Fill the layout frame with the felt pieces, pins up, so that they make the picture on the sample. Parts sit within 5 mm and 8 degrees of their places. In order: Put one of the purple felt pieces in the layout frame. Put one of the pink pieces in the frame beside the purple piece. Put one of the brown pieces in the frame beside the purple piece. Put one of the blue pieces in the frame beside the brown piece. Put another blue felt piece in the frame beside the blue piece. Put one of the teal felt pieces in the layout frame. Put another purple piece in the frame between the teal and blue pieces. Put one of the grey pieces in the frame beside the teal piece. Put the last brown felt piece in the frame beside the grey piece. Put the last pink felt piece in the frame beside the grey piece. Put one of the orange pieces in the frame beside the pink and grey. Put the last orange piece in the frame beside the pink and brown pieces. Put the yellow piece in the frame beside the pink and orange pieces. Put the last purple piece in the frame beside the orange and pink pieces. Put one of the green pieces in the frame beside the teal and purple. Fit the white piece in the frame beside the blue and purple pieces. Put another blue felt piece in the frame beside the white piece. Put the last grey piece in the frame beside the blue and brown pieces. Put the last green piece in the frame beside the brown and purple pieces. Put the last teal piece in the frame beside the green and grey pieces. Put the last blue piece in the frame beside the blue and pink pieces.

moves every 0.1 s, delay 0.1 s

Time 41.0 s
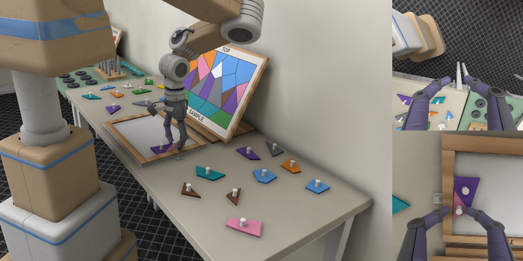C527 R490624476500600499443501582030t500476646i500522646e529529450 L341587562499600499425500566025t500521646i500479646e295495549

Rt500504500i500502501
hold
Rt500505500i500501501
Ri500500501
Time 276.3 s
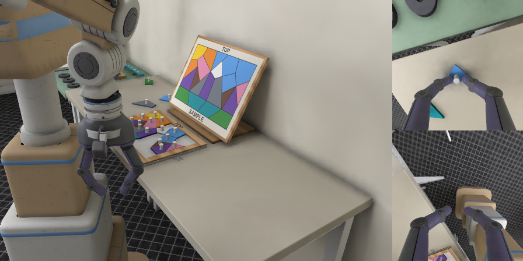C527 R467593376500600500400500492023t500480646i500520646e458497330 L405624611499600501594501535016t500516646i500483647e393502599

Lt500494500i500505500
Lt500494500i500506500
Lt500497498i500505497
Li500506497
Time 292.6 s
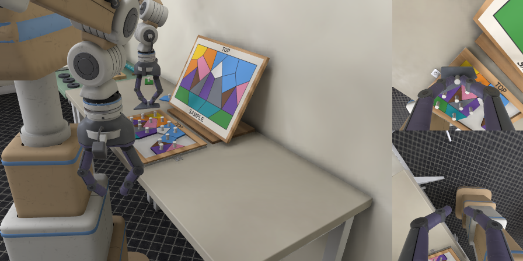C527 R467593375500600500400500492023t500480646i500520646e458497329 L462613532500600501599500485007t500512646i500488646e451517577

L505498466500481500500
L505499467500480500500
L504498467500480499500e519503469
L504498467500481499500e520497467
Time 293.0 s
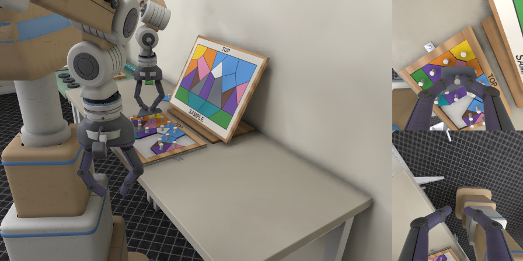C527 R467593375500600500400500492023t500480646i500520646e458497329 L465612518499600501599500512007t500512646i500488646e459521565

L505499468500481500500
L505500469500481500500
L505499469500481500500e513497467
L505499469499481499500
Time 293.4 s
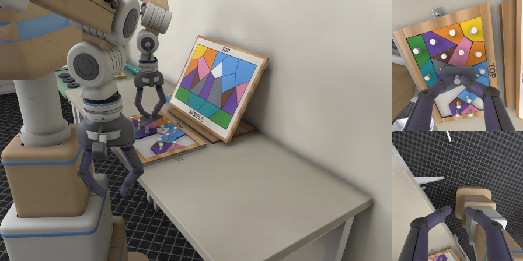C527 R467593375500600500400500492023t500480646i500520646e458497329 L467612504500600502592500540007t500512646i500488646e466522552

L505499472499483499500e508498471
L502500476500486500500
L502502483500490500500e505498479
L500505491500494500500
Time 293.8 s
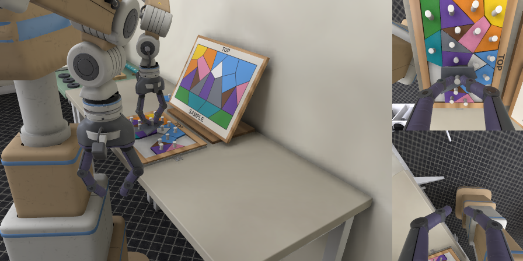C527 R467593375500600500400500492023t500480646i500520646e458497329 L470613491499600501579500561007t500512646i500488646e470521539

L500506497
L500506500
L499505501
L499503501
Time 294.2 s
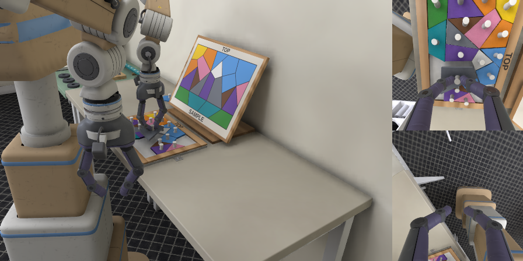C527 R467593375500600500400500492023t500480646i500520646e458497329 L471615488499600502576500566007t500512646i500488646e471522535

L499501501
hold
hold
hold
hold
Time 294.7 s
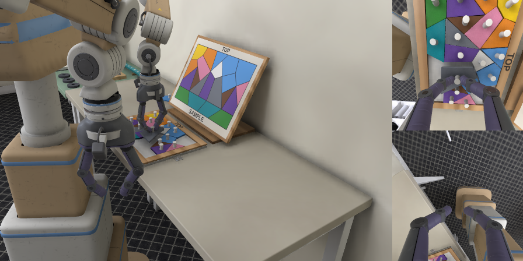C527 R467593375500600500400500492023t500480646i500520646e458497329 L471617489499600501576500565007t500512646i500488646e470522535

L498499502
hold
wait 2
L499502501
L498504502500499500500
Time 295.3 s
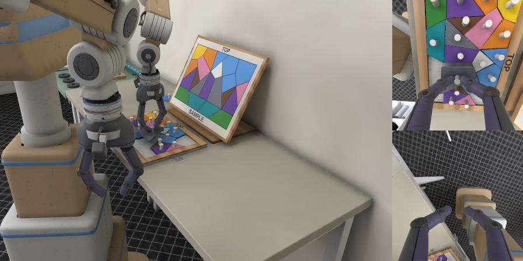C527 R467593375500600500400500492023t500480646i500520646e458497329 L470617489499600501576500565007t500512646i500488646e470522535

L498505502
L499506502
L499505501
L498503501
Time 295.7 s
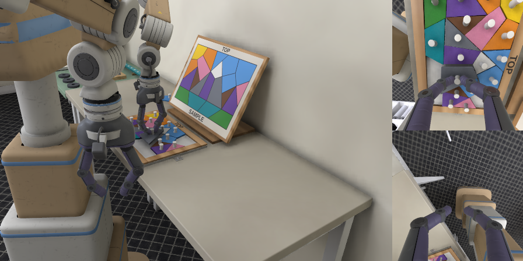C527 R467593375500600500400500492023t500480646i500520646e458497329 L470619489499600502575500566007t500512646i500488646e470524535

L498502501
hold
hold
hold
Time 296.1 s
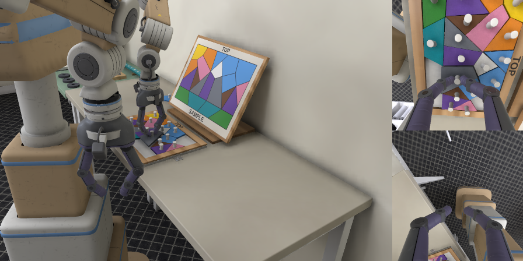C527 R467593375500600500400500492023t500480646i500520646e458497329 L470621489499600502575500566007t500512646i500488646e469525535

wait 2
L499501501
L500502501e500498498
L500502501
L500502502
L500502502
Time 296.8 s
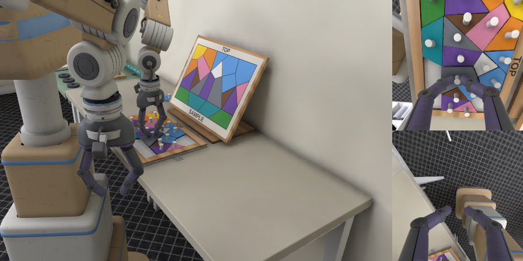C527 R467593375500600500400500492023t500480646i500520646e458497329 L470622489499600502575500566007t500512646i500488646e469525535

L501500502
L500499502
hold
hold
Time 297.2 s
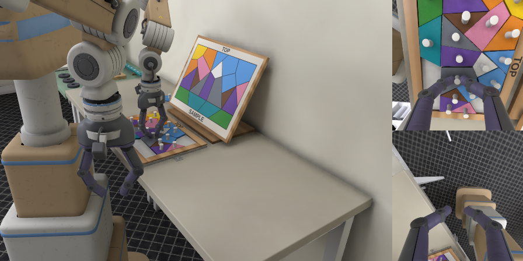C527 R467593375500600500400500492023t500480646i500520646e458497329 L471622490499600502575500566006t500512646i500488646e469525535

Lt500497500i500504499
Lt500499500i500501500
Lt500501500i500499500
Lt500503500i500497500
Lt500505500i500495500
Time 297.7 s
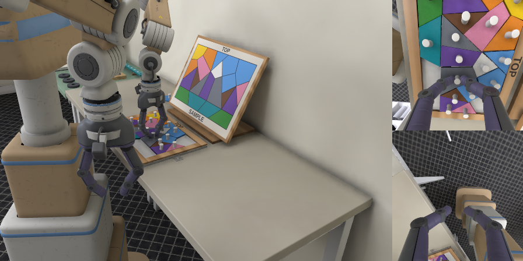C527 R467593375500600500400500492023t500480646i500520646e458497329 L471622490499600502575500566008t500512646i500488647e469525535

Lt500507500i500494500
hold
hold
hold
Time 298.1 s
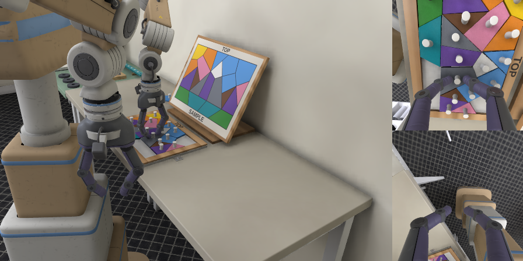C527 R467593375500600500400500492023t500480646i500520646e458497329 L471622490499600502575500566021t500519646i500482647e469525535

hold
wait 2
L499493501
L499487501
L499481503
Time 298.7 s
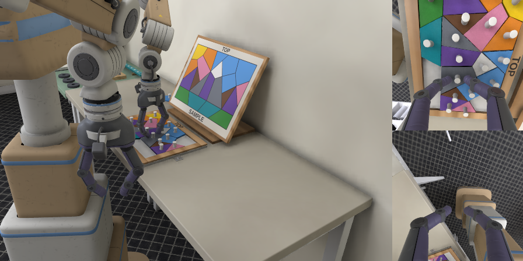C527 R467593375500600500400500492023t500480646i500520646e458497329 L471621490499600502575500566023t500520646i500481647e469525535

L499479508
L497482522500501500500
L495487536500502500500
L493490547500503500500
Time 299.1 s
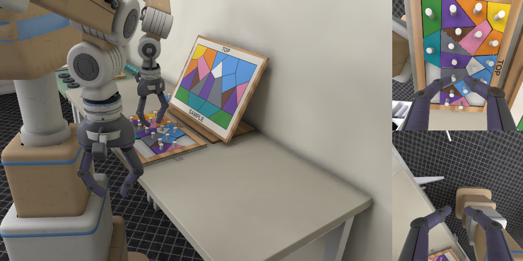C527 R467593375500600500400500492023t500480646i500520646e458497329 L470613496500600501576499565023t500520646i500481647e470520541

L492492553500503500500
L491493554e481487549
L491493552500502501500
L492494550500503501500
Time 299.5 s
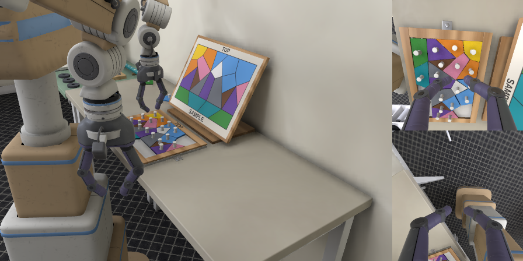C527 R467593375500600500400500492023t500480646i500520646e458497329 L467610518500600501578499563023t500520646i500481647e464515561

L493496549500503500500
L494498551500503500500
L494498552
L492498553500502500500e464488530
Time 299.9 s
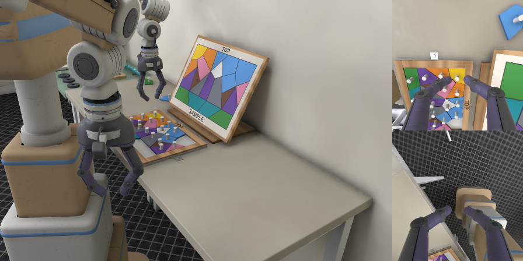C527 R467593375500600500400500492023t500480646i500520646e458497329 L464609539499600501581500559023t500520646i500481647e450511579

L490498551501503500500
L490498552501503500500
L491499552500503500500
L490499554500503500500
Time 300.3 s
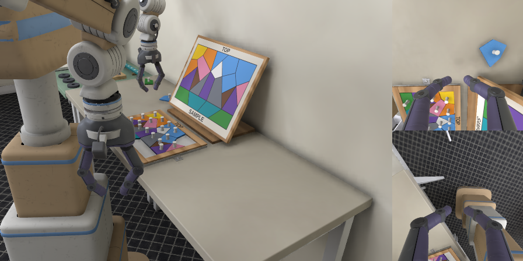C527 R467593376500600500400500492023t500480646i500520646e458497329 L461609561499600501583500556023t500520646i500481647e434506591

L490499553
L489499552501502500500
L490500551501503500500
L490500551501503500500
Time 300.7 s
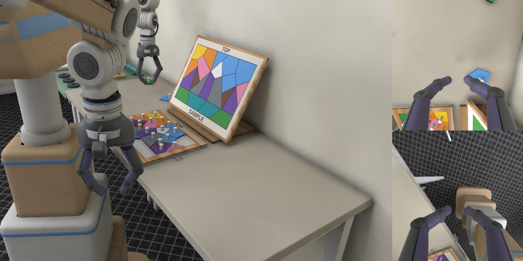C527 R467593376500600500400500492023t500480646i500520646e458497329 L456609584499600501585500553023t500520646i500481647e419504597

L490500552500503500500
L490502552500503500500
L490503552501503499500
L491503551501503499500
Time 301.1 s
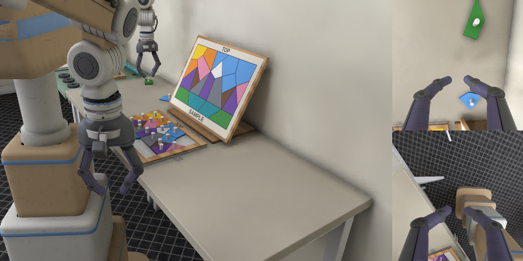C527 R467593376500600500400500492023t500480646i500520646e458497329 L452610606499600500587501549023t500520646i500481647e413504598

L491502551501502500500
L493502547501502500500
L495503543501502500500
L495505532
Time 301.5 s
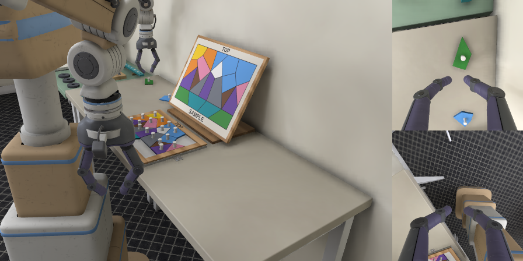C527 R467593376500600500400500492023t500480646i500520646e458497329 L449612627499600500589501546023t500520646i500481647e418507597

L496507523502501500500
L498509511
L499509503
L500508499
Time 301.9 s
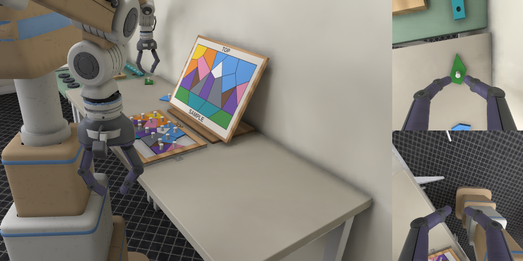C527 R467593376500600500400500492023t500480646i500520646e458497329 L448616636499600501589501545023t500520646i500481647e425515593

L500506497
L500504498
L500503498
hold
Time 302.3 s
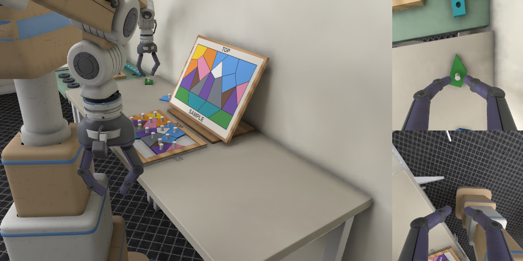C527 R467593376500600500400500492023t500480646i500520646e458497329 L448619635499600501589500545023t500520646i500481647e427519592

L499499499
hold
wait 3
L500498498
L500497497
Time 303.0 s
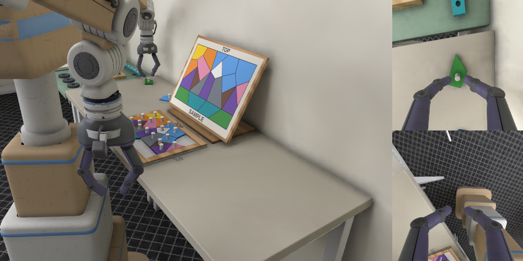C527 R467593376500600500400500492023t500480646i500520646e458497329 L448620635499600501589500545023t500520646i500481647e427519592

hold
hold
hold
L499501497
L500505496
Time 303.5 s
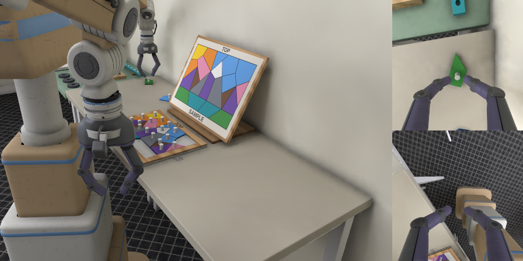C527 R467593376500600500400500492023t500480646i500520646e458497329 L448619635499600501589500545023t500520646i500481647e427518592

L500507496
L499506497
L498504499
L499503499
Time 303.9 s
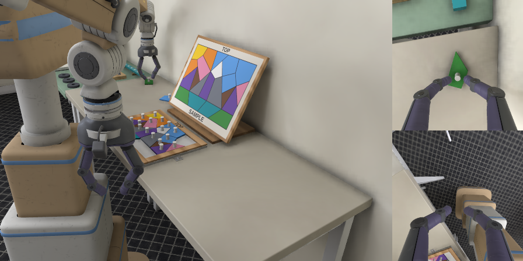C527 R467593376500600500400500492023t500480646i500520646e458497329 L449623634499600501589500545023t500520646i500481647e427521591

L499502498
L498501498
L499499499
hold
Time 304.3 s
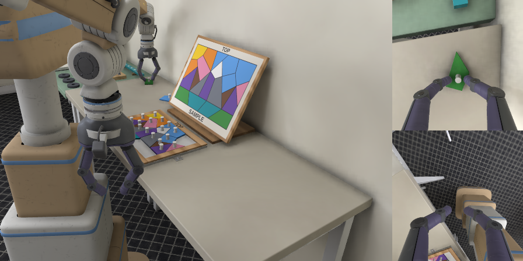C527 R467593376500600500400500492023t500480646i500520646e458497329 L448624634499600501589500545023t500520646i500481647e428523590

L499498499
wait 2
L499498500
L500498501
hold
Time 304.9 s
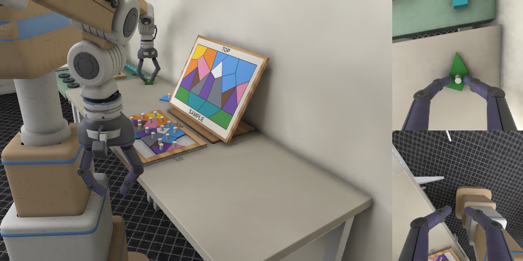C527 R467593376500600500400500492023t500480646i500520646e458497329 L448624634499600501589500545023t500520646i500481647e428523590

hold
L499498500
hold
hold
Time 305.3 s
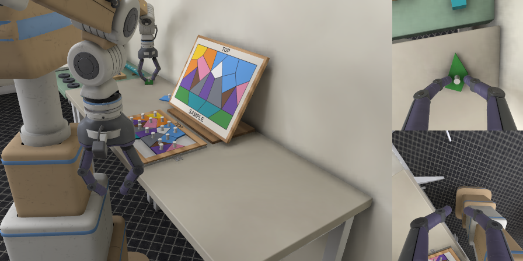C527 R467593376500600500400500492023t500480646i500520646e458497329 L449624635499600501589500545023t500520646i500481647e429524589

hold
Lt500495500i500505500
hold
Lt500495500i500506500
Lt500495500i500506500
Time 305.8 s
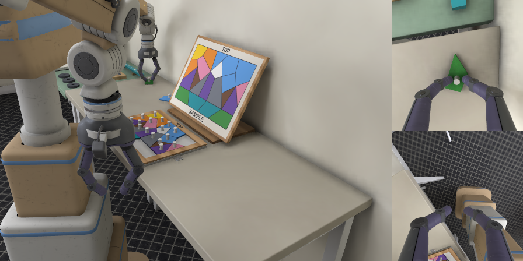C527 R467593376500600500400500492023t500480646i500520646e458497329 L449625635499600501589500545016t500516646i500484647e429525589

Lt500495500i500506500
Lt500495500i500506500
Lt500498499i500504498
Lt500497498i500506497
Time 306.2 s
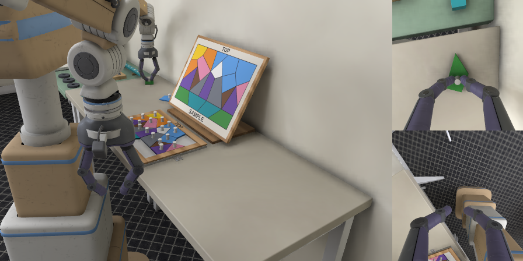C527 R467593376500600500400500492023t500480646i500520646e458497329 L449624635499600501589500545007t500512647i500489648e429525589

hold
Lt500495498i500507498
Li500506498
L499498498
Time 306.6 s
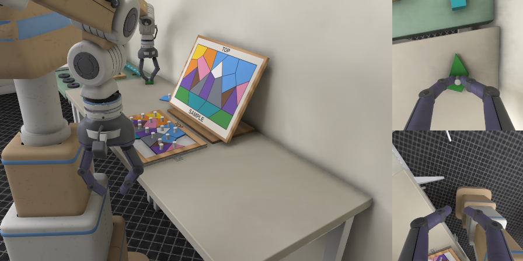C527 R467593376500600500400500492023t500480646i500520646e458497329 L449624635499600501589500545006t500512646i500489647e429525589

hold
hold
L499492500
L498486500
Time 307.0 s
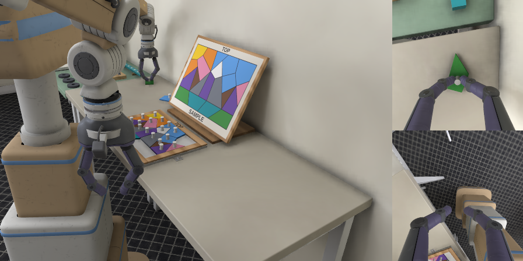C527 R467593376500600500400500492023t500480646i500520646e458497329 L449624635499600501589500545006t500512646i500489647e429524589

L498480499
L499479494
L500483479499498500500
L501489463499497500500
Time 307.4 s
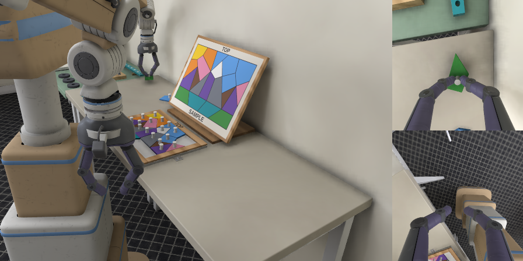C527 R467593376500600500400500492023t500480646i500520646e458497329 L449618634499600502589500545006t500512646i500489647e425516593

L502491452500497500500
L504491448500497500500
L506492446499496500500
L507494446499496500500
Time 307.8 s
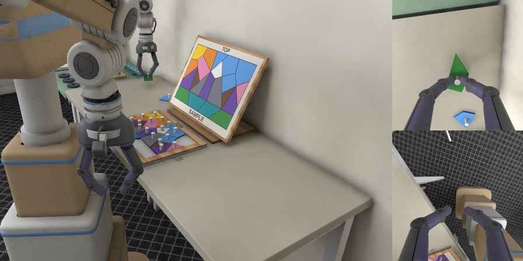C527 R467593376500600500400500492023t500480646i500520646e458497329 L451614614499600502587499550005t500512646i500489647e414506598

L506496447499496500500
L505497444499496500500
L503499445499496500500
L503501445499496500500
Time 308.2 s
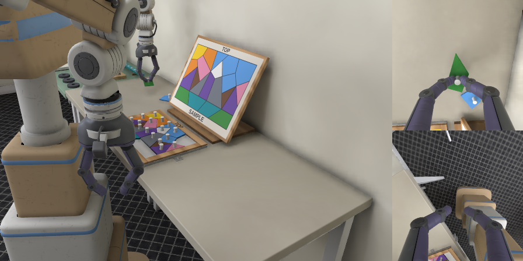C527 R467593376500600500400500492023t500480646i500520646e458497330 L453613594500600502584499554005t500511646i500489647e414506598

L503502447499496500500
L504501449499496500500
L504498449499496500500
L503496450499497500500e532507487
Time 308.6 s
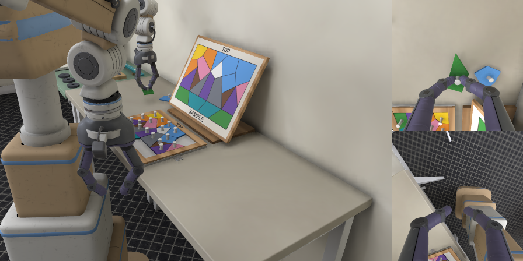C527 R467593376500600500400500492023t500480646i500520646e458497329 L455614572500600502580499559005t500511646i500489647e421509596

L504496449500497500500
L505497449500496501500
L506498449499495501500
L506499451499496500500
